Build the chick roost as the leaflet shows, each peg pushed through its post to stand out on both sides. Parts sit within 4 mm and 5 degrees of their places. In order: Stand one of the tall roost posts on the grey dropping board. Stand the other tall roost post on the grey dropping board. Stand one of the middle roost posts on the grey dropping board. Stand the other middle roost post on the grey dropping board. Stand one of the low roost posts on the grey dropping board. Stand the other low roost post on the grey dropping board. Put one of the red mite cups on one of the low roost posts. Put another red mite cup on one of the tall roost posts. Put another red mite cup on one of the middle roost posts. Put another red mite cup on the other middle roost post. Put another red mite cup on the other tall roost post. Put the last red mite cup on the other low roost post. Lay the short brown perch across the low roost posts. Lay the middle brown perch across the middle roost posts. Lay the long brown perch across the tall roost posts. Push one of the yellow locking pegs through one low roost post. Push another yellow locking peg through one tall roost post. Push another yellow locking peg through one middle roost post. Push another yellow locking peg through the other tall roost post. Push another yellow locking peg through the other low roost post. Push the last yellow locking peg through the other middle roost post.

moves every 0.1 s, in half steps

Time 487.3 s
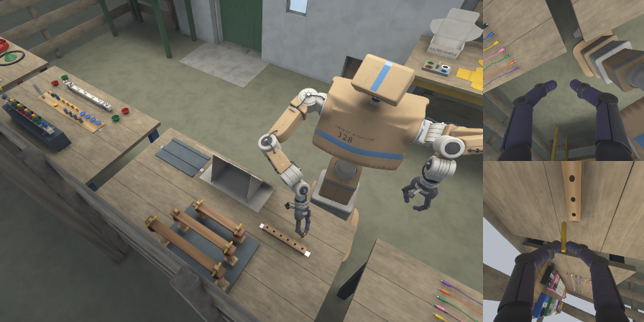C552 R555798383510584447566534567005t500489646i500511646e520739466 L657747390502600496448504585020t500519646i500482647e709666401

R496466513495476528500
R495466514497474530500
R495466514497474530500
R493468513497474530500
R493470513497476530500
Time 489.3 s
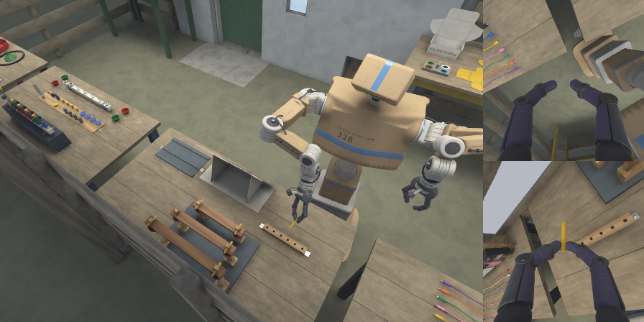C552 R546776390479577439464552578005t500489646i500511646e519707461 L657747390502600496448504585020t500519646i500482647e708665401

hold
B501497499
B503487497
B507472494
B511458492
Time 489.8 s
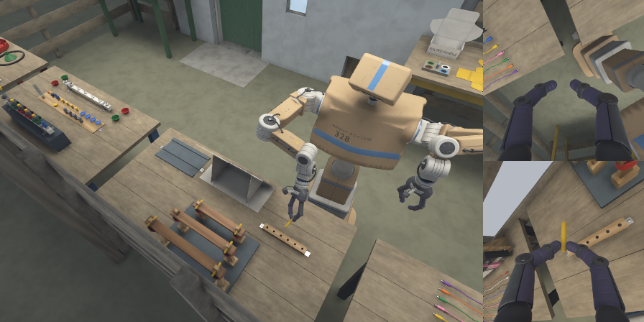C552 R539776392478577440465551578005t500489646i500511646e513707464 L649747391502600496449504586020t500519646i500482647e702665401

B514448489
R494500503 B515441487
B515440487
B515441488
B513448489
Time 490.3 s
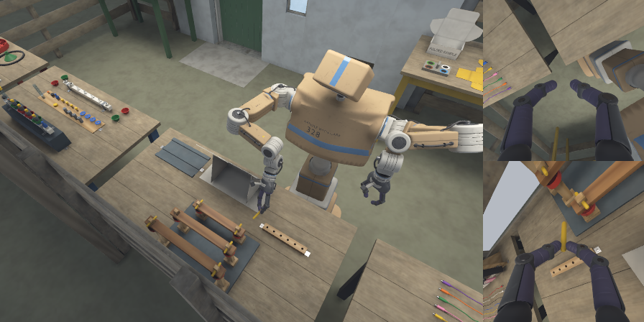C552 R504776403476577441468552580005t500489646i500511646e484707475 L614747398502600496453505588020t500519646i500482647e670665405

R503496503499500501500 B511458491
B507472493
B504486496
B503490498
B506482496
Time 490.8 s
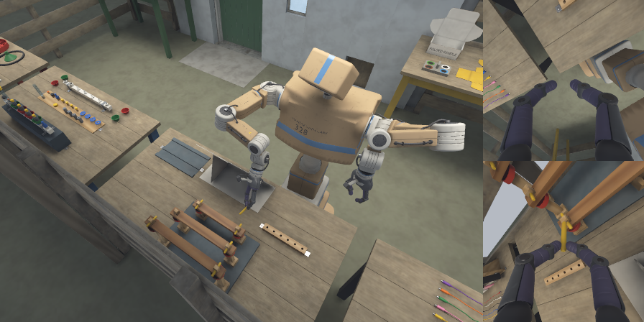C552 R492776408474576441469552580005t500489646i500511646e470707481 L602747400502600496454504589020t500519646i500482647e655666407

B511468492
B515455489
B518447487
B519442485
B519441485
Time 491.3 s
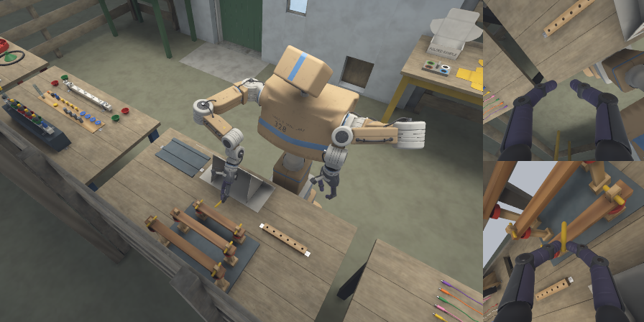C552 R460777419472576442474552581005t500489646i500511646e445707492 L569747406502600496458505591020t500519646i500482647e626665410

B518445487
B516453488
B512465491
B508478494
R508496500
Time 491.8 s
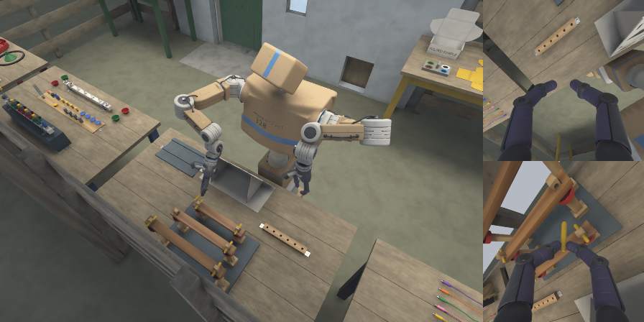C552 R438777427470576443476552582005t500489646i500511646e423707501 L547747411502600496461505592020t500519646i500482647e602665413

hold
hold
hold
hold
hold
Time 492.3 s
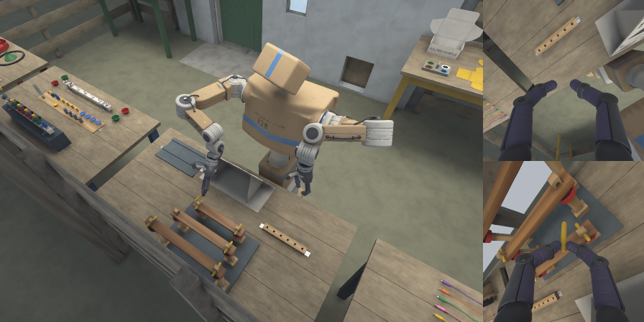C552 R439776427470576443476552582005t500489646i500511646e423707501 L548747411502600496461504592020t500519646i500482647e601665413

hold
hold
R504490504504496507500e508484494
R504486507506490514500e517466488
R497486506508484521500t500509496i500490496
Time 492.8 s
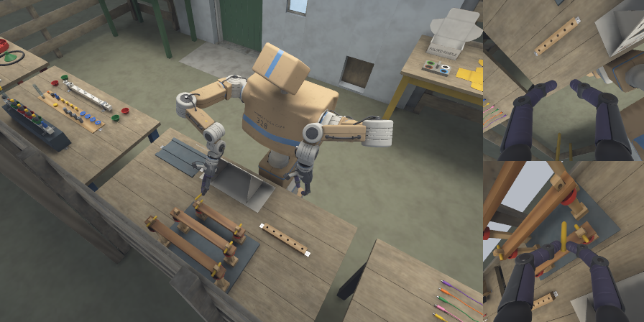C552 R439775427468576443469548582005t500489646i500511646e425703500 L549747411502600496461504592020t500519646i500482647e601665413

R490490505508480527500
R482494502508478530500
R479498499508478530500
R474502498508478530500
R472504498505478530500
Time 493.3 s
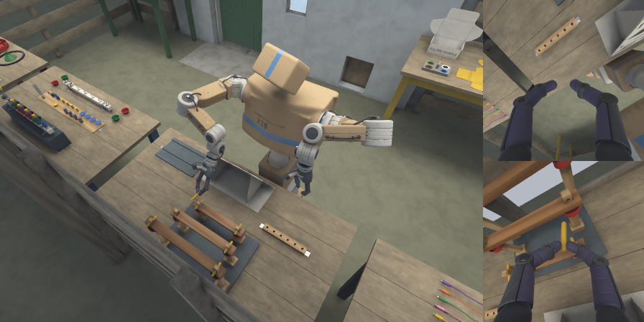C552 R434775426460571442443531577005t500489646i500511646e426701499 L549747411502600496461504592020t500519646i500482647e601665413

R470506499504478531500
R470508497504478531500
R469508495504478528500e485516513
R466508495504478528500e481518517
R467508497502478530500
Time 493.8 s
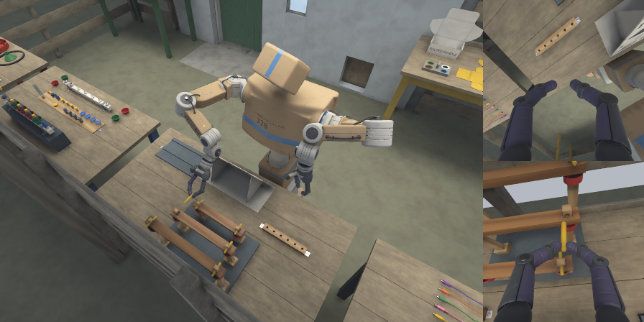C552 R425777425455562436424510564005t500489646i500511646e423704501 L548747411502600496461504592020t500519646i500482647e601665413

R469512495502478530500
R474516492502484521500
R481522491500492511500
R490520493
R496514496
